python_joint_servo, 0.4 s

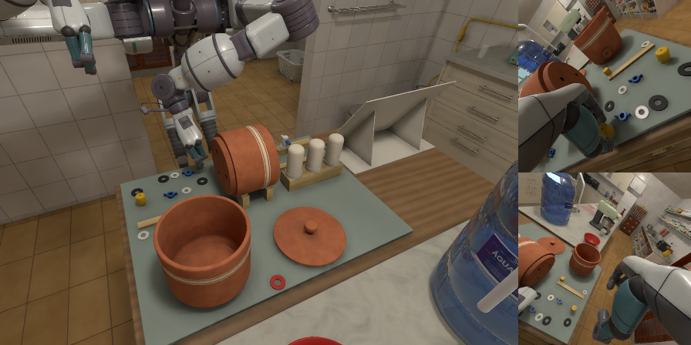R joints 125 80 -68 133 84 -90 51, 535 -335 400, 1 -1 -100, 100 0 1, 29, tips 24 24 133, 25 92 135, 9 54 93. L joints 126 5 -117 121 60 -92 125, 520 -115 53, -2 18 -98, -99 -13 0, 21, tips 21 -29 153, 23 -86 155, 8 -54 93. Torso joints 464. Base. Camera 1314 -276 656, -68 35 -64, 44 90 2
right.servo_j([2.187, 1.402, -1.185, 2.315, 1.461, -1.571, 0.897])
right.gripper.move(0.029)
right.move_thumb(0.024, 0.024, 0.133)
right.move_index(0.025, 0.092, 0.135)
right.move_middle(0.009, 0.054, 0.093)
left.servo_j([2.193, 0.082, -2.040, 2.117, 1.053, -1.599, 2.180])
left.gripper.move(0.021)
left.move_thumb(0.021, -0.029, 0.153)
left.move_index(0.023, -0.086, 0.155)
left.move_middle(0.008, -0.054, 0.093)
torso.move(0.464)
base.move(0.000, 0.000, 0.000)

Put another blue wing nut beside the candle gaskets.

right.servo_j([2.186, 1.402, -1.186, 2.315, 1.460, -1.570, 0.897])
right.move_index(0.025, 0.092, 0.134)
right.move_middle(0.008, 0.054, 0.093)
left.servo_j([2.251, 0.108, -1.977, 2.147, 1.123, -1.622, 2.147])
left.move_index(0.022, -0.087, 0.155)
left.move_middle(0.008, -0.055, 0.093)
